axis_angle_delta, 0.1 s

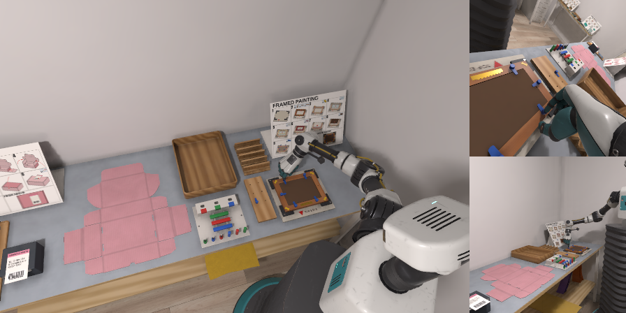R 310 -515 55, -2 -4 -100, 41 91 -4, 11, tips 15 27 124, 16 63 124, 7 44 74, -10 41 66, -21 39 60. Base. Camera 256 311 1292, 22 -53 -82, -89 -46 6

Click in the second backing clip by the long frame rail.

position: -0.2 -0.4 0.3; rotation: -0.78 0.59 -0.21 0.7; gripper: 1.5; thumb: 0.0 -0.1 0.0; index: -0.2 0.8 0.2; middle: 0.0 0.0 0.0; ring: 0.0 0.0 0.0; little: 0.0 0.0 0.0
base: 0.0 0.0 0.0
